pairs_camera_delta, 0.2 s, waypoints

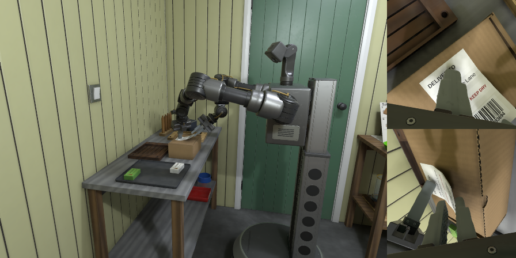R 4 27 1462, -76 64 10, 65 76 3, 12. L -83 45 1477, -11 75 65, 90 -20 39, 0. Base. Camera 522, 0 -97 -25

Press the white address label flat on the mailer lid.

R: position x=+9 y=-4 z=+1 rotation rx=+0.0 ry=-2.4 rz=-0.6 | L: position x=+0 y=+3 z=+1 rotation rx=-0.2 ry=+0.0 rz=-0.2 grip=+1 | base forward=+0 left=+0 turn_left=+0.0
